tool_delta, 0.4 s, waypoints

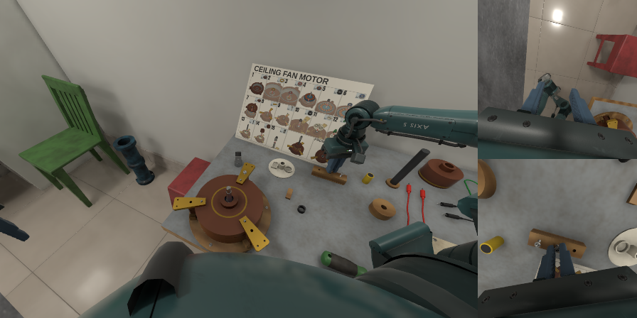R 316 458 401, 1 100 0, -100 1 -7, 9. L -406 324 102, 0 100 1, 45 -1 89, 46. Base. Head -18 46. Camera 506, 0 72 70, 100 0 0

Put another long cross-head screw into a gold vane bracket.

R500517457500500498491 L500500500 B500500500
